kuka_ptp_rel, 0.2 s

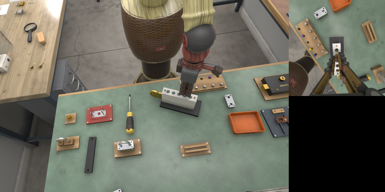R joints -4 27 12 110 0 31 122, 558 37 133, 0 0 -100, 89 -46 0, 9. Torso joints 347. Base. Camera 902 -129 753, -50 0 -87, 15 98 -9

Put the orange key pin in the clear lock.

PTP_REL {A1 0.12, A2 0.83, A3 0.56, A4 -0.20, A5 -0.01, A6 -1.18, A7 -0.11}
GRIP(0.1)
